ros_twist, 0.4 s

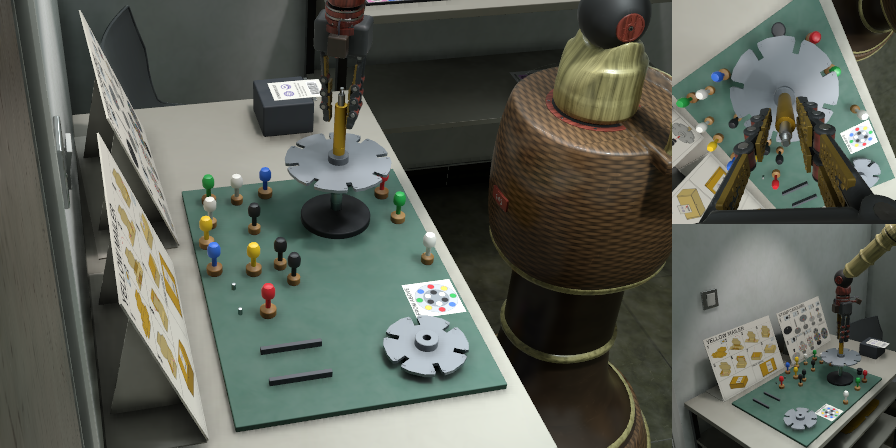R 536 -24 245, -1 0 -100, -84 54 0, 31. Base. Camera 1055 1434 1146, -27 -76 -60, -95 31 4

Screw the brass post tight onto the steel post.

twist: {linear: {x: -0.001, y: 0.000, z: 0.000}, angular: {x: 0.01, y: 0.00, z: 1.66}}
gripper: {position: 0.010}
cmd_vel: {linear: {x: 0.000, y: 0.000}, angular: {z: 0.000}}
